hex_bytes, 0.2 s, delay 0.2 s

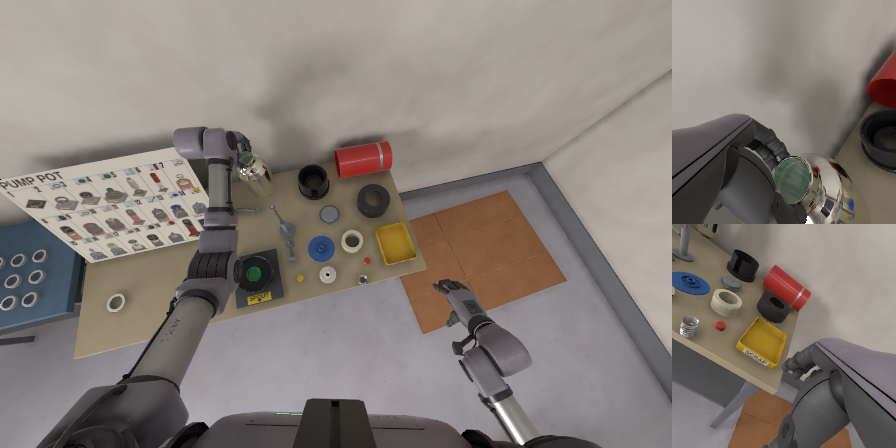R 341 751 8, 0 100 0, -13 0 99, 96, tips 15 -12 123, 26 105 124, 5 106 125, -16 106 122, -40 102 103. L -314 639 476, 0 100 0, -13 0 -99, 46, tips 15 -15 124, 23 -79 125, 5 -75 125, -12 -42 56, -28 -39 51. Base. Camera 924, 0 94 35, 100 0 0

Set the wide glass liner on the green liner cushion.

8008008008008008000008008008008008008008008008008008008008008008008719677DB7FD7F09C9ABF800800800800800800800800800800800800800800800800800800
